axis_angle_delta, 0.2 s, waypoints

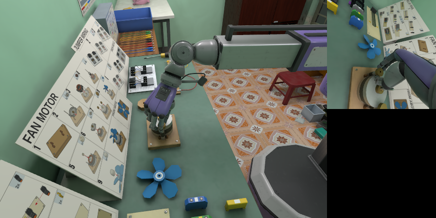R 814 77 86, 14 -10 -99, 56 83 0, 23, tips 15 28 122, 23 65 123, 6 67 123, -9 31 78, -18 32 70. Base. Camera 816 528 538, -2 -76 -65, -99 9 -7

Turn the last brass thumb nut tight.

position: 0.0 0.1 -0.1; rotation: 0.00 0.02 -1.00 25.3; gripper: 1.7; thumb: 0.0 0.1 0.0; index: 0.0 -0.2 0.0; middle: 0.0 -0.4 0.0; ring: 0.0 0.0 -0.1; little: 0.0 0.0 0.0
